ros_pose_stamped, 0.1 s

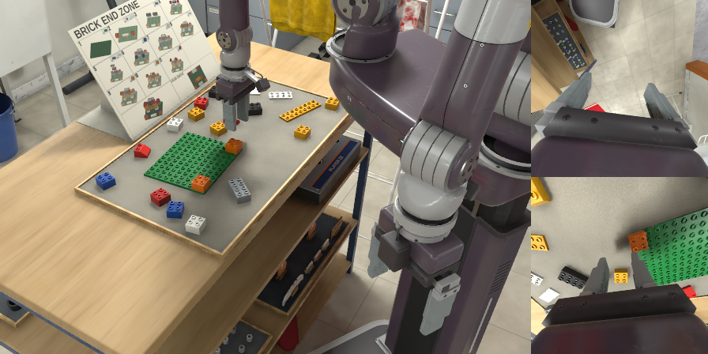R 193 -459 71, 0 0 -100, 88 47 0, 41. L 317 266 259, 0 0 -100, 0 100 0, 94. Base. Camera 713 592 832, -39 -68 -62, -87 49 1
right_pose: {position: {x: 0.1926, y: -0.4586, z: 0.0715}, orientation: {x: -0.516, y: -0.857, z: -0.001, w: 0.002}}
right_gripper: {position: 0.0414}
left_pose: {position: {x: 0.3169, y: 0.2658, z: 0.2587}, orientation: {x: 0.000, y: -1.000, z: 0.001, w: 0.001}}
left_gripper: {position: 0.0940}
base: {forward: 0.0000, left: 0.0000, turn_left: 0.000}

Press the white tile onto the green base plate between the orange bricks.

right_pose: {position: {x: 0.1571, y: -0.5019, z: 0.0771}, orientation: {x: -0.610, y: -0.793, z: -0.001, w: 0.002}}
left_pose: {position: {x: 0.3164, y: 0.2650, z: 0.2592}, orientation: {x: 0.000, y: -1.000, z: 0.000, w: 0.000}}
